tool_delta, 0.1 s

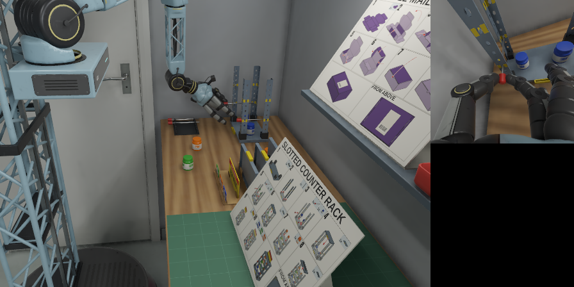R 61 598 1600, 79 50 35, 14 40 -90, 9, tips 0 -17 175, 30 95 176, 0 15 177, -30 95 176. Base. Camera 1509, 1 45 89, 100 -3 0

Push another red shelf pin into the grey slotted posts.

R501499503500500500491t500520491i500501500m500468483r500500500 B500500500
